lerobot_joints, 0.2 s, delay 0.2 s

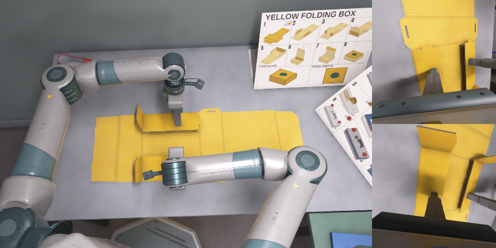R joints 81 16 -98 134 -123 91 4, 432 15 32, 31 13 -94, 85 40 34, 0. L joints 80 26 -86 87 100 -90 -5, 578 83 32, -30 -14 -94, -86 -39 33, 0. Torso joints 647. Base. Camera 200 -139 1080, 34 17 -93, 39 -92 -3
{"right_j1.pos": 80.7, "right_j2.pos": 16.5, "right_j3.pos": -97.5, "right_j4.pos": 134.3, "right_j5.pos": -123.1, "right_j6.pos": 90.8, "right_j7.pos": 3.8, "right_grip.pos": 0, "left_j1.pos": 79.5, "left_j2.pos": 26.0, "left_j3.pos": -86.4, "left_j4.pos": 87.3, "left_j5.pos": 99.9, "left_j6.pos": -89.9, "left_j7.pos": -4.6, "left_grip.pos": 0, "t1.pos": 646.7, "forward.pos": 0.0, "left.pos": 0.0, "turn_left.pos": 0.0}

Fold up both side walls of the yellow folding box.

{"right_j1.pos": 85.6, "right_j2.pos": 16.1, "right_j3.pos": -90.8, "right_j4.pos": 134.7, "right_j5.pos": -104.1, "right_j6.pos": 92.7, "right_j7.pos": 3.8, "right_grip.pos": 0, "left_j1.pos": 86.2, "left_j2.pos": 26.7, "left_j3.pos": -88.1, "left_j4.pos": 90.7, "left_j5.pos": 96.0, "left_j6.pos": -90.5, "left_j7.pos": -1.4, "left_grip.pos": 0, "t1.pos": 647.3, "forward.pos": 0.0, "left.pos": -0.1, "turn_left.pos": 0.0}
